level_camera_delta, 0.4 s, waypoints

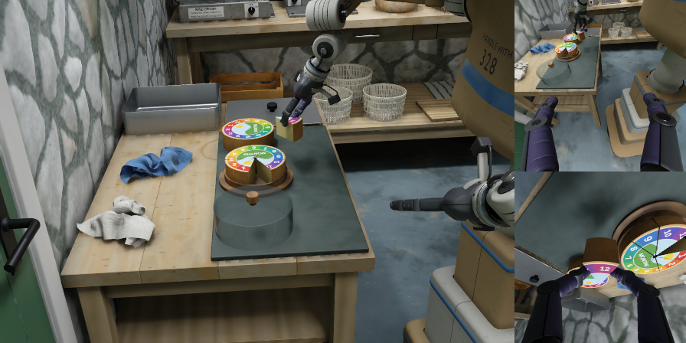R 62 566 1333, -39 88 26, -57 -1 -82, 28, tips 0 -22 146, 0 22 146. L 268 458 726, -10 51 85, 99 4 10, 126, tips 0 75 146, 0 -74 147. Base. Camera 707, -2 47 88, 100 4 0

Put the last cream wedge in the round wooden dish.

R442496411502560500485t500509497i500486496 L500501498500500500500 B500500500
